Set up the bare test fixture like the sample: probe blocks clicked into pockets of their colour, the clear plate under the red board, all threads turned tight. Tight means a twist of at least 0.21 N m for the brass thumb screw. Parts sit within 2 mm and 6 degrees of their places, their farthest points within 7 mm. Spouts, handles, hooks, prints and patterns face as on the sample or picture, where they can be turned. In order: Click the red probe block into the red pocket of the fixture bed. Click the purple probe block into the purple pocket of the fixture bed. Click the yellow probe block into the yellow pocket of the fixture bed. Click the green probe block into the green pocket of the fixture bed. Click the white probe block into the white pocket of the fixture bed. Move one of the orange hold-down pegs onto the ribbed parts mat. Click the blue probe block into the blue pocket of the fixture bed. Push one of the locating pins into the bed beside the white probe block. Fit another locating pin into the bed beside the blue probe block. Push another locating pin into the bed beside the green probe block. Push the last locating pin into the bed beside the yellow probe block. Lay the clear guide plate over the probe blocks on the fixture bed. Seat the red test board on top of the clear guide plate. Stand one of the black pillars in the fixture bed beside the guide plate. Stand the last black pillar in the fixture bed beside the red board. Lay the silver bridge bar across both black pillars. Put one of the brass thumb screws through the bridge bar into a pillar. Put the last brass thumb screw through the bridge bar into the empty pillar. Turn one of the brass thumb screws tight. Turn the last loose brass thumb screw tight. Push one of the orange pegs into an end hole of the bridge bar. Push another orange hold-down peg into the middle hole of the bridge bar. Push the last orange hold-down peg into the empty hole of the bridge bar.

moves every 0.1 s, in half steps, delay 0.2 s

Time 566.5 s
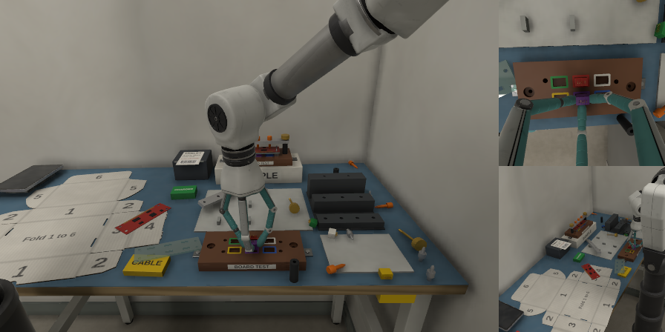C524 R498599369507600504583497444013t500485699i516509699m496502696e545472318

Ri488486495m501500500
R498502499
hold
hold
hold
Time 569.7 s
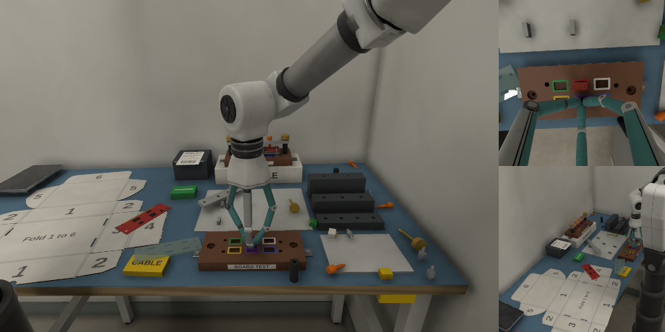C524 R499598371500600500582500443001t500492700i507504699m496502699e545472317

R499522496i498501500m501500500
R499514496t500502500i497499500m502499500
R499500496t500501500i499500500m501499500
R499482496t500498500i501500500m499500500
R499472496t500497500i502501500m498501500
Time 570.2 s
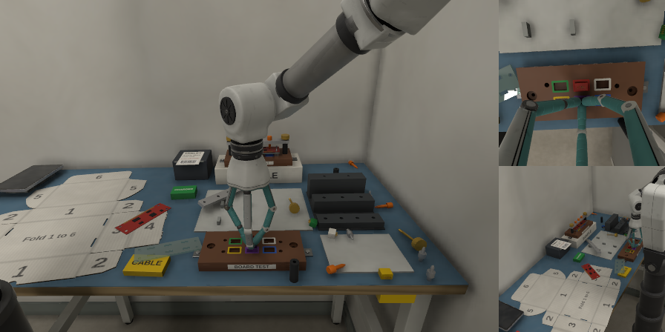C524 R499598371500600501582500443002t500491699i507503699m495503699e545472317

R497466497t500497500i503502500m497502500
Rt500493501i507505501m492505501
R495484497t500490501i509506501m489507501
Rt500493500i507505500
hold
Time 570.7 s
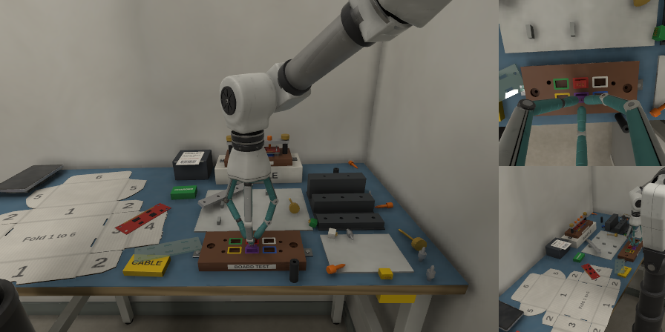C524 R499594370500600500582500443014t500485699i512506699m489506699e545471314

hold
Ri500501500
R506498498t500498500i501501500m499501500
R519498494498500501500
R543496489496502499500
R568494482492502500500m499500500
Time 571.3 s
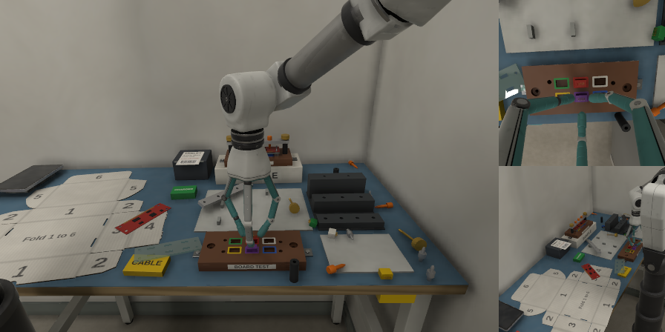C524 R499594370500600500582500443029t500479699i518510699m482511700e545471314

R591494477490502501500
R609494473490500501500
R619494471490500501500
R624492469490500501500e493490450
R627492470490500501500e494494458
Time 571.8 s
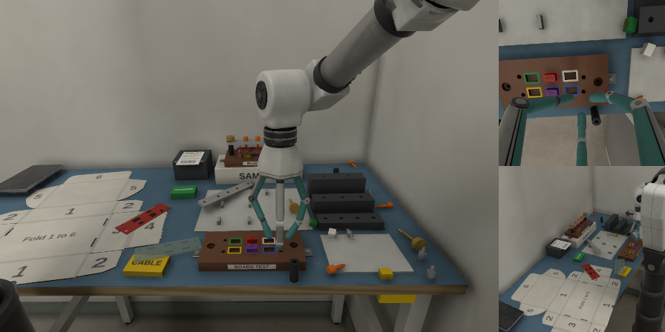C524 R516593366499600494582497443031t500478699i519511699m481511700e545468306

R626494468490500501500e495496470
R624498469489500499500
R624500469489502499500
R620504470489500499500
R613508474491500498500
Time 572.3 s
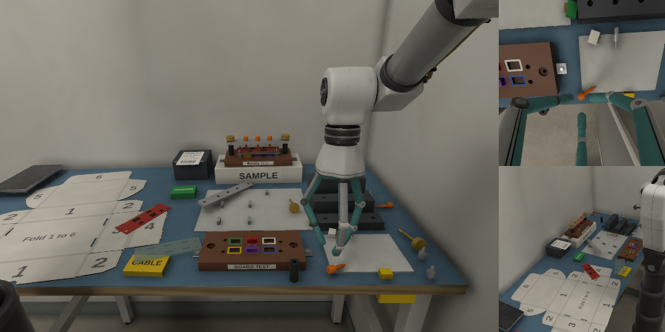C524 R542592359498599486582494443031t500478699i519511699m481511700e544466298

R597510477491500498500
R574510482
R548506488496500499500
hold
hold
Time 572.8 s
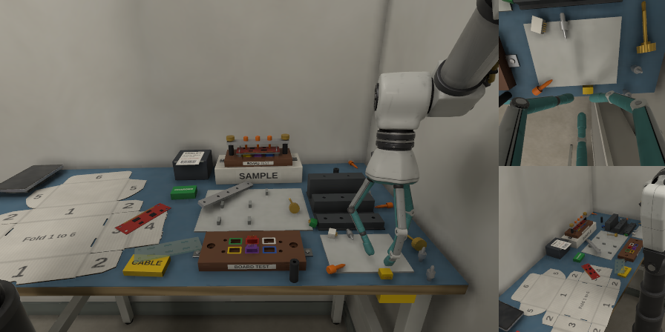C524 R563595354498598480582490443031t500478699i519511699m481511700e544467301

R499498496
hold
hold
R497508497
R496520495500498500500
R496534493500496500500
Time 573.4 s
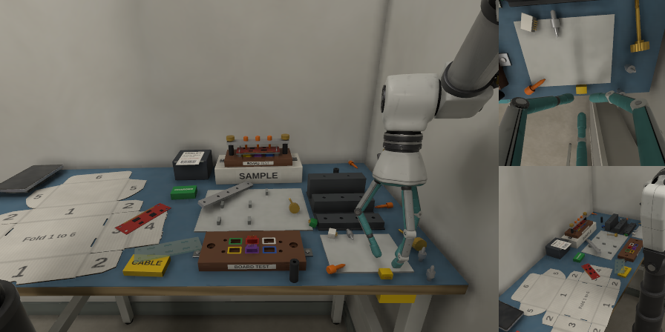C524 R565595354498598480582490443031t500478699i519511699m481511700e545467302

R496542493500494500500
R496542493500494500500
R498538492
R498528494
R497518497
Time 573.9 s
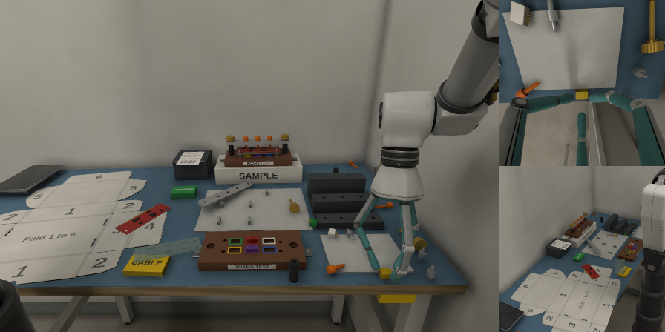C524 R565603353498598479583490446031t500478699i519511699m481511700e545469305

hold
hold
hold
Rt500502501i498499501m503498500
Rt500504501i497498501m505497500
Ri496498500
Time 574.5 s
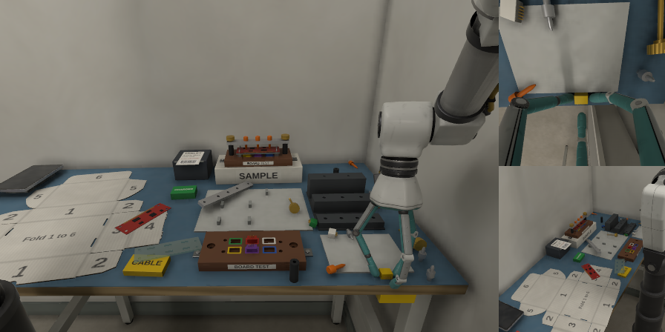C524 R565606352499598479584490446031t500478699i518511699m481511700e545470308

R497500497t500506500i495497500m505498500
Rt500504499i496497499m503498499
Rt500508497i492494497m508496497
Rt500511496i487490494m511493495
Ri487490494m510494495
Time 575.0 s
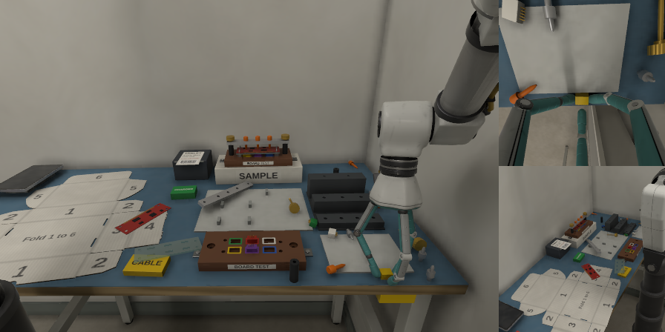C524 R565606353498598480584490446021t500482700i515510700m488507700e545470308

R495496497i489488495m506497498
R492488500498498499500m504499499
R486478502497496497500t500510497i490487495m502500500
R469462509492490494500
R450450515486486489500i490486495
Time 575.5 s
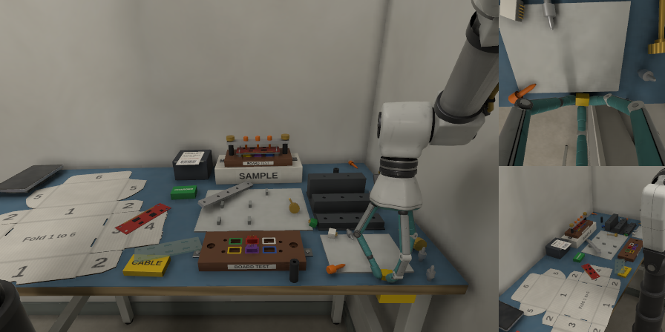C524 R565606352499598479584490447013t500484699i513511699m495503696e545470308

R426442526479480485500
R408440534473474481500i491485495
R391444541469472480500
R384450543467470481500
R376458546467472481500
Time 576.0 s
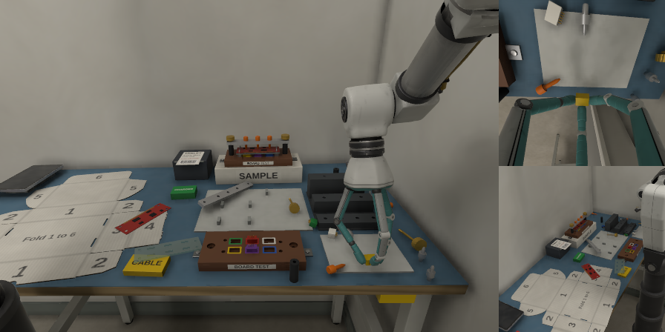C524 R555597355508595470588479457013t500484699i513510699m495503696e545470309

R372464545465472481500
R368474546466472483500i491485495m501501500e471544653
R366480547464474484500
R366488547462474486500
R363494545461476487500
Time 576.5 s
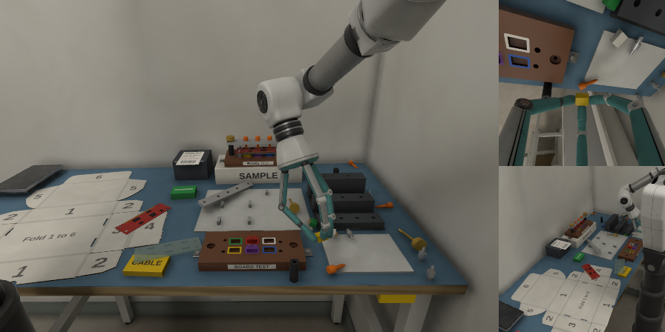C524 R531588364528583452590460483013t500483699i514510699m495503696e543477332

R363502543461478487500t500506498i493489496m496503502e401560670
R365508543459478489500e379548672
R371514543459480489500t500507498e362540665
R377520543459480489500t500507498i493492497m500499499e348546646
R384528539459482489500t500505499i495494498m499499500e339554624
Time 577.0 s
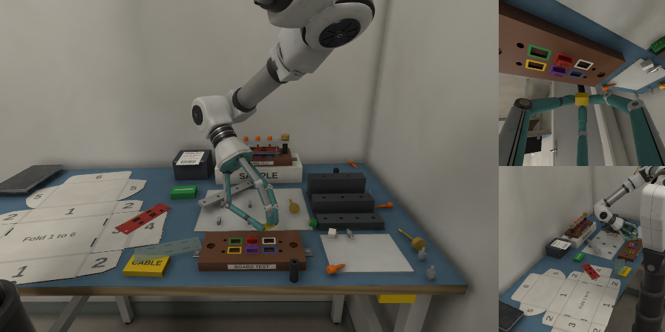C524 R505587372545565438586451511016t500483699i514509699m493506697e527489368

R393532534460484491500
R411538529464486492500
R429538521471488494500t500506498
R452536512480492498500
R472528504489496499500
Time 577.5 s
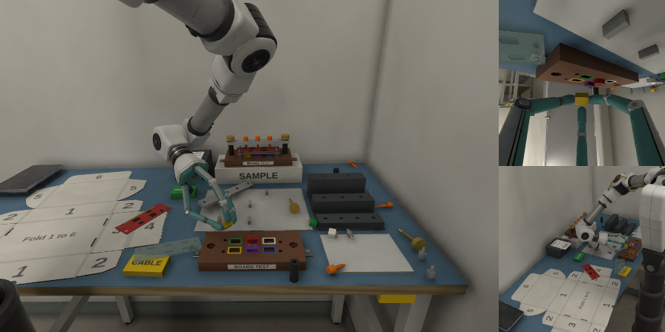C524 R484591380557541429580452536017t500482699i514509699m491505698e495500393

R488518502
R496508499
hold
hold
hold
